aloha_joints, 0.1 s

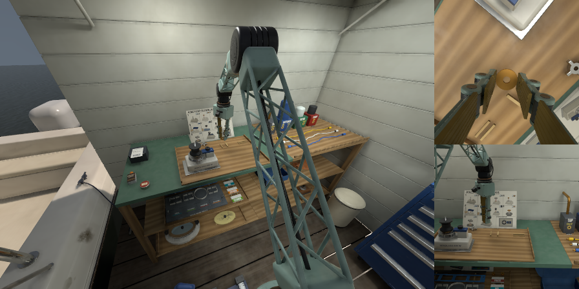R joints 10 47 75 -1 57 49, 948 -173 171, 2 -2 -100, 86 51 1, 38. Torso joints 153. Base. Camera 64 181 722, 79 -27 -55, -33 -94 0
[0.182, 0.812, 1.307, -0.014, 1.003, 0.861, 0.22, 0.153, 0.000, 0.000, 0.000]

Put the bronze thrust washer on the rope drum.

[0.142, 0.771, 1.346, 0.002, 1.024, 0.771, 0.15, 0.153, 0.000, 0.000, 0.000]
